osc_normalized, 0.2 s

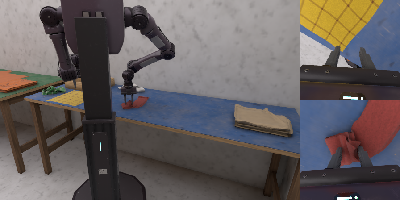R 306 -156 31, 0 0 -100, 2 -100 0, 38. L 423 218 133, 0 0 -100, 2 -100 0, 46. Base. Camera -1120 -161 576, 93 -10 -35, -10 -99 0

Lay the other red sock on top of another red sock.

[-0.001, 0.007, 0.005, 0.000, 0.000, 0.000, 0.51, 0.000, 0.000, 0.000, 0.000, 0.000, 0.000, 0.17, 0.000, 0.000, 0.000]
